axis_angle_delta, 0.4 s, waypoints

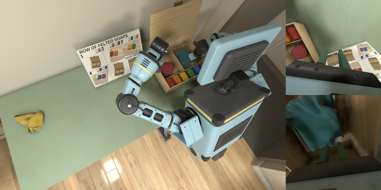R 436 -167 869, -2 -8 -100, -7 -99 8, 25. L 441 270 1080, -2 17 -98, 48 87 14, 32. Base. Camera 131 556 1868, 22 -23 -95, -46 -88 10

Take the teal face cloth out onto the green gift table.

right position: -0.1 0.1 -2.3; rotation: 0.53 -0.13 0.84 2.5
left position: 0.0 0.0 0.0
base: 0.0 0.0 0.0
